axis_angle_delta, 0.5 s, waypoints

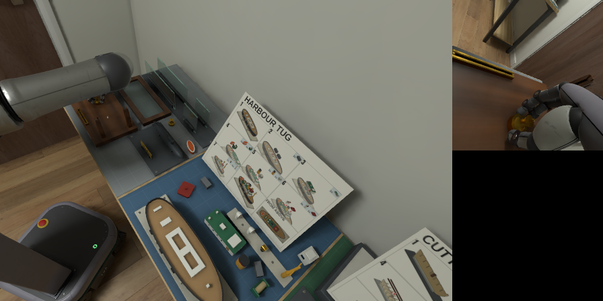R 464 -52 839, 0 -1 -100, -31 95 -1, 18, tips 13 23 104, 20 54 105, 4 53 105, -8 37 47. Base. Camera -81 -680 1565, 60 9 -80, 34 -93 15

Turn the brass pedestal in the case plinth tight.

position: -0.1 0.2 0.0; rotation: 0.01 0.00 -1.00 60.9; gripper: 0.4; thumb: 0.1 1.6 -0.5; index: -0.1 -0.9 -0.2; middle: 0.0 -0.8 -0.3; ring: 0.0 -0.1 0.1
base: 0.0 0.0 0.0
